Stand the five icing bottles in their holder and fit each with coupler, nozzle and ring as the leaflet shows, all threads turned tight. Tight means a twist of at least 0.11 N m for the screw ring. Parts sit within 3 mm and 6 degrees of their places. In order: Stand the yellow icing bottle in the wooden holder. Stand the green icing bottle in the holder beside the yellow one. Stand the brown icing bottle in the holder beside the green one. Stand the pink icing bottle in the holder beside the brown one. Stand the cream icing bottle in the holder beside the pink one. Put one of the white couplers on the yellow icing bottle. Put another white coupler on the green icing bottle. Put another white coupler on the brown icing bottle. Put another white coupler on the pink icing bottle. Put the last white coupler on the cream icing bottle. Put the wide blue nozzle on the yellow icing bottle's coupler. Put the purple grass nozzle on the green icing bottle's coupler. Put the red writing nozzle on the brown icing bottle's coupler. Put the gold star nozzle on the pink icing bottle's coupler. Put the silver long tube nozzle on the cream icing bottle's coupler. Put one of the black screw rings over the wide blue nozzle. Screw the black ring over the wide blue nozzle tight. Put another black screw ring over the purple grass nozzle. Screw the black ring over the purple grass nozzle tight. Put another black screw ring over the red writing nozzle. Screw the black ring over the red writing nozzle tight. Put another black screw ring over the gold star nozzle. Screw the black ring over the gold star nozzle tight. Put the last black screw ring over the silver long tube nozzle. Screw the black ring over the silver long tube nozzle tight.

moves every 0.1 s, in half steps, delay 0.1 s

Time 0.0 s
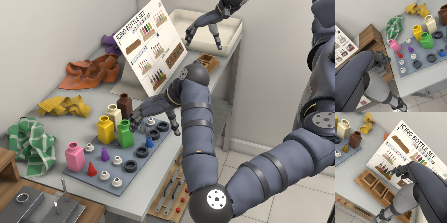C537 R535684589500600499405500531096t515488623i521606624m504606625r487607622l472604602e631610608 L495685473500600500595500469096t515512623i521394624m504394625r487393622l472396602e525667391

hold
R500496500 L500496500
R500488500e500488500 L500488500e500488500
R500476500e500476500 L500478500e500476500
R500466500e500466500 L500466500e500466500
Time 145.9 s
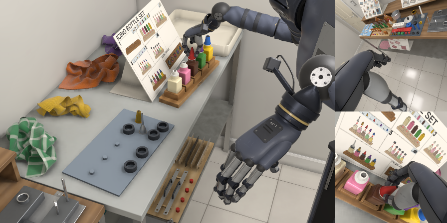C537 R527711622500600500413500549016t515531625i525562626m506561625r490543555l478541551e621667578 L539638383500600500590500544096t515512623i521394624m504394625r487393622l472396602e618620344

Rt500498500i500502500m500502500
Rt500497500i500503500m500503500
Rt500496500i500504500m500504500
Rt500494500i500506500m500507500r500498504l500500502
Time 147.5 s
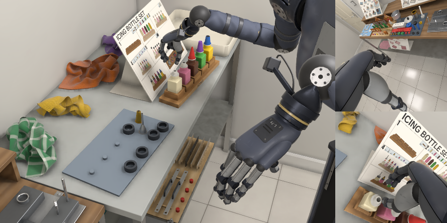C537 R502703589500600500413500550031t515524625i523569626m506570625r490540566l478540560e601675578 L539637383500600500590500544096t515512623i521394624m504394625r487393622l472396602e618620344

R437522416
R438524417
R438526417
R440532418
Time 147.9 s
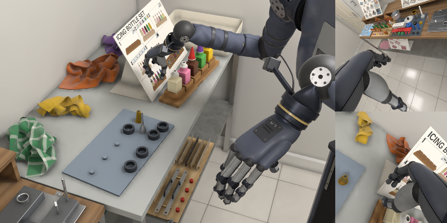C537 R488709571500600500413500550031t515524625i523569626m506570625r490540566l479539560e586680573 L539637383500600500590500544096t515512623i521394624m504394625r487393622l472396602e618620344

R441540424e440520463
R449556433e453518462
R459564444
R477562465
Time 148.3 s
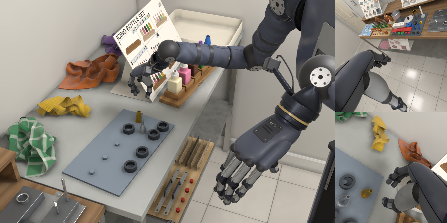C537 R477720556500600500413500549031t515524625i523569626m506570625r490540566l479539560e575684564 L539638383500600500590500544096t515512623i521394624m504394625r487393622l472396602e618620344

R491550485
R498526496
R500508500
R502500501
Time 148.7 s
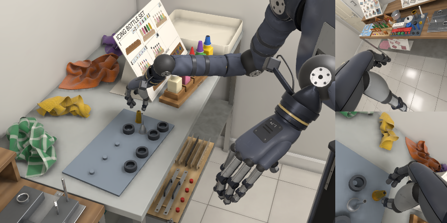C537 R475727554500600500413500549031t515524625i523569626m506570625r490540566l479539560e575686561 L539637383500600500590500544096t515512623i521394624m504394625r487393622l472396602e618620344

hold
R500504500
R500526500
R502546501
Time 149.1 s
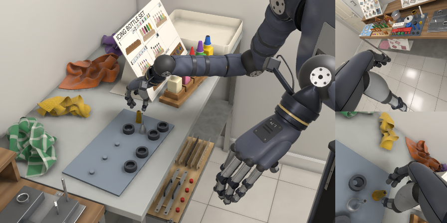C537 R475729554500600500413500549031t515524625i523569626m506570625r490540566l479539560e575686561 L539638383500600500590500544096t515512623i521394624m504394625r487393622l472396602e618620344

R502550501
R502542501
R500530500
R500518500
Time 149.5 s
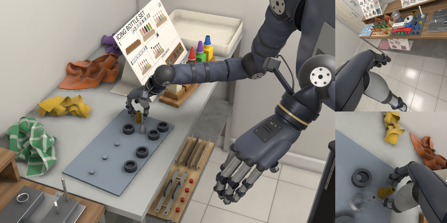C537 R475738554500600500413500549031t515524625i523569626m506570625r490540566l479539560e576687558 L539638383500600500590500544096t515512623i521394624m504394625r487393622l472396602e618620344

hold
hold
Rt500503500i500497500m500499500
Rt500507500i500493500m500495500
hold
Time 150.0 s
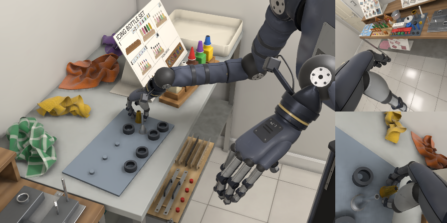C537 R475739554500600500413500549029t515525625i523568626m506569625r490540566l479539560e576687558 L539638383500600500590500544096t515512623i521394624m504394625r487393622l472396602e618620344

Rt500507499i500493499m500495500
Rt500507499i500493499m500495500
Rt500501499i500498499m500495500
Rm500495500
